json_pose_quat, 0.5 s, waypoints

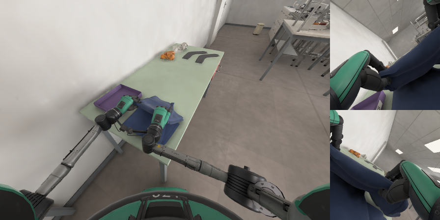R 493 14 927, 70 -21 -68, 65 -21 73, 3, tips 15 30 124, 21 49 125, 4 48 125, -13 47 122, -28 87 110. L 572 155 922, 65 -44 -62, -51 35 -79, 4, tips 16 -33 125, 21 -51 126, 6 -52 126, -13 -49 122, -28 -49 109. Base. Head 0 46. Camera 100 0 1389, 66 0 -75, 0 -100 0
{"right": {"position": [0.493, 0.014, 0.927], "rotation": [0.319, 0.741, 0.541, 0.239], "gripper": 0.003, "thumb": [0.015, 0.030, 0.124], "index": [0.021, 0.049, 0.125], "middle": [0.004, 0.048, 0.125], "ring": [-0.013, 0.047, 0.122], "little": [-0.028, 0.087, 0.110]}, "left": {"position": [0.572, 0.155, 0.922], "rotation": [0.204, -0.421, 0.795, -0.386], "gripper": 0.004, "thumb": [0.016, -0.033, 0.125], "index": [0.021, -0.051, 0.126], "middle": [0.006, -0.052, 0.126], "ring": [-0.013, -0.049, 0.122], "little": [-0.028, -0.049, 0.109]}, "base": [0.000, 0.000, 0.000], "head": [-0.001, 0.799]}

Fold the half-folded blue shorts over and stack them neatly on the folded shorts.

{"right": {"position": [0.463, 0.030, 0.906], "rotation": [0.334, 0.734, 0.535, 0.251], "gripper": 0.000, "thumb": [0.021, 0.074, 0.101], "index": [0.018, 0.024, 0.111], "middle": [0.005, 0.035, 0.118], "little": [-0.027, 0.088, 0.110]}, "left": {"position": [0.543, 0.171, 0.900], "rotation": [0.213, -0.416, 0.785, -0.407], "gripper": 0.000, "thumb": [0.022, -0.080, 0.099], "index": [0.018, -0.024, 0.112], "middle": [0.005, -0.038, 0.119], "ring": [-0.013, -0.048, 0.121]}, "head": [0.000, 0.799]}
